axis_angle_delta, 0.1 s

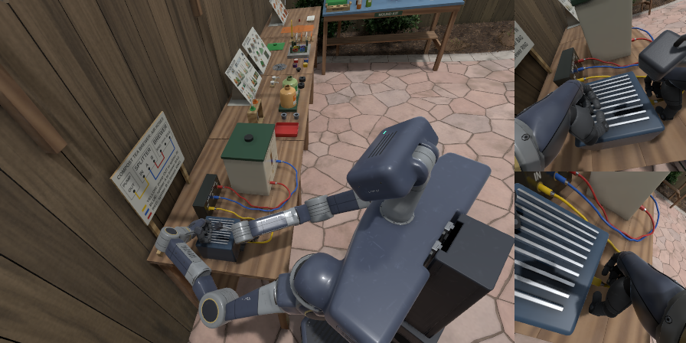R 501 143 847, 5 24 -97, 49 -85 -19, 21, tips 17 22 106, 17 72 107, 6 44 74, -10 40 66, -21 39 59. L 597 235 914, -25 -27 -93, -70 72 -2, 0, tips 19 -37 102, 19 -58 104, 7 -44 72, -10 -40 65, -21 -39 58. Base. Camera -56 417 1868, 57 -42 -71, -69 -71 -14

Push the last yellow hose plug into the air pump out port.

right position: 0.2 0.0 -0.1; rotation: 0.36 0.90 0.24 0.1; gripper: 2.1; thumb: 0.0 0.0 0.0; index: 0.0 -0.1 0.0; middle: 0.0 0.0 0.1; ring: 0.0 0.0 -0.1; little: 0.0 0.0 0.0
left position: -0.1 0.2 -1.7; rotation: 0.50 0.84 0.21 1.3; gripper: 0.5; thumb: -0.2 0.4 0.5; index: -0.1 -0.4 0.4; middle: 0.0 0.0 0.0; ring: 0.0 0.0 0.0; little: 0.0 0.0 0.0
base: 0.0 0.0 0.0
